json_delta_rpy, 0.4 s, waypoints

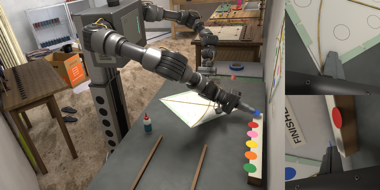R 730 -154 77, 92 -6 -38, -38 3 -92, 0. L 487 142 16, -4 -57 -82, -100 6 0, 0. Base. Camera 651 -1077 713, -38 78 -50, 92 36 -14

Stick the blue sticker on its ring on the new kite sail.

{"right": {"position": {"x": -22.9, "y": 3.2, "z": 17.0}, "rotation": {"roll": 0.1, "pitch": 7.9, "yaw": 0.3}}, "left": {"position": {"x": -0.6, "y": 0.2, "z": -3.5}, "rotation": {"roll": 0.4, "pitch": 0.0, "yaw": -0.2}}, "base": {"forward": -0.1, "left": 0.0, "turn_left": 0.0}}
